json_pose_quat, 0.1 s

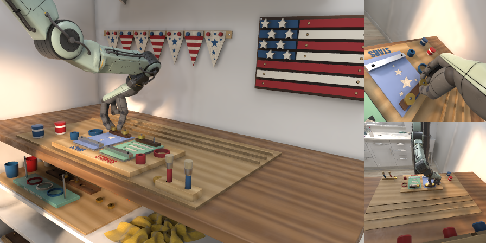R 507 325 66, -2 1 -100, -67 74 2, 17, tips 19 38 148, 31 75 150, 8 73 149, -13 49 74. Base. Camera 192 -825 380, 45 86 -24, 89 -45 2
{"arm": {"position": [0.507, 0.325, 0.066], "rotation": [0.007, 0.361, -0.932, -0.010], "gripper": 0.017, "thumb": [0.019, 0.038, 0.148], "index": [0.031, 0.075, 0.150], "middle": [0.008, 0.073, 0.149], "ring": [-0.013, 0.049, 0.074]}, "base": [0.000, 0.000, 0.000]}

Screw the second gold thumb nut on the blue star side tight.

{"arm": {"position": [0.506, 0.325, 0.066], "rotation": [0.001, 0.219, -0.976, -0.015], "gripper": 0.002, "thumb": [0.021, 0.053, 0.144], "index": [0.030, 0.068, 0.148], "middle": [0.008, 0.068, 0.147], "ring": [-0.013, 0.050, 0.071]}}
